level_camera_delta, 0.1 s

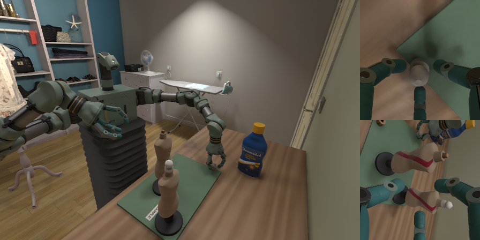R -219 296 582, 77 61 19, 57 -52 -64, 53, tips 0 -32 147, 27 16 146, -34 19 146. L 205 606 766, 4 100 -3, -68 1 -73, 43, tips 0 29 147, 26 -15 147, -26 -15 147. Base. Camera 647, 1 40 92, 100 -3 0

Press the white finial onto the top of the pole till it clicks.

R500500500500500500501t500499500i500500500m500500500 L501507500500500500501t500500500i500500500m500500500 B500500500
